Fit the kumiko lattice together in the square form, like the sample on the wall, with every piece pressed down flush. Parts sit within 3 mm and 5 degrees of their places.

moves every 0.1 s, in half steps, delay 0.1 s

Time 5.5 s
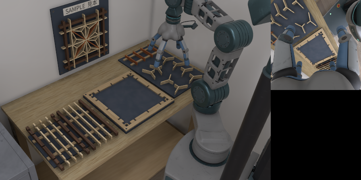C540 R545682526500600500441500419160t500407658i593500658m500593658r407500658e588626471

hold
R490500488
R473500473e505500498
R453500451e509500505
R437500434e508500511
R428502425e501500512
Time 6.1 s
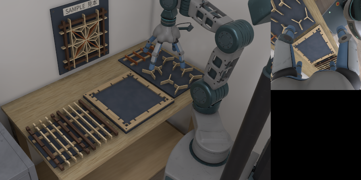C540 R538681519500600500441500419160t500407658i593500658m500593658r407500658e589626471

R424504421e492500512
R428506416e486500513
R433508412e482500513
R438508410e478500511
R442508407e475500510
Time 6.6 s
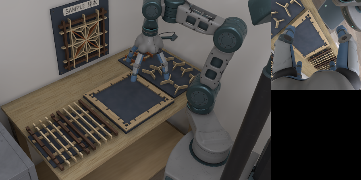C540 R520681497500600501441501419160t500407658i593500658m500593658r407500658e587626474

R446506403e473500509
R452506400
R457508400
R459508403
R465506419
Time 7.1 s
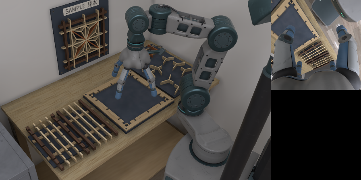C540 R507681471500600500441500419160t500407658i593500658m500593658r407500658e579626475

R473506439
R483506462
hold
R499502497
hold
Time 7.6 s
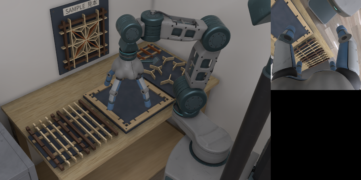C540 R502682460500600500441500419160t500407658i593500658m500593658r407500658e571626474

hold
Rt500502499i511500495m500503498r489500495
Rt500514504i514500493m500491503r486500493
Rt500527506i514500492m500485505r486500492
Rt500527505i514500491m500485505r486500491
Rt500528503i513500491m500484504r487500491
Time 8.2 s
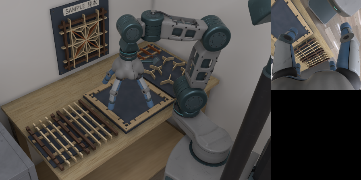C540 R502682460500600500441500419149t500420661i605500652m500588659r395500652e572626475

Rt500527499i513500490m500484503r487500490
Rt500526498i513500490m500484503r487500490
Rt500524497i510500491m500484502r490500491
Rt500519497m500484501
Rt500517497m500484500
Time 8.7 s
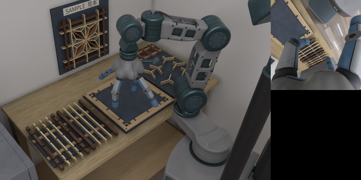C540 R502682460500600500441500419084t500462662i623500638m500565665r377500638e572626475

Rt500516497m500484500
Rm500484499
Rm500484498
Rm500485498 B499500496
Rm500485497 B494500484
